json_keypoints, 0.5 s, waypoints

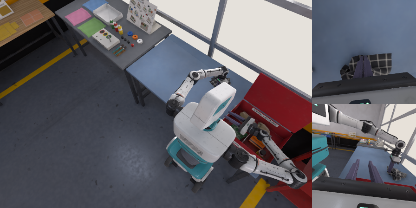R 347 -36 213, 3 98 -18, 100 -3 0, 36. L 625 200 16, 3 -1 -100, 27 96 0, 3. Base. Camera -379 -138 1489, 30 39 -87, 69 -72 -8
{"right": {"points": [343.9, -153.8, 234.4, 319.3, -35.0, 213.2, 375.1, -36.5, 213.2]}, "left": {"points": [621.6, 200.4, 136.2, 627.9, 210.7, 16.3, 621.8, 188.6, 16.2]}, "base": [0.0, 0.0, 0.000]}

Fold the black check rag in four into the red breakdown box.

{"right": {"points": [344.0, -153.7, 234.5, 319.3, -34.9, 213.3, 375.1, -36.4, 213.4]}, "left": {"points": [609.0, 199.3, 211.0, 615.3, 211.3, 91.1, 610.8, 186.3, 91.0]}, "base": [0.1, 0.0, -0.001]}
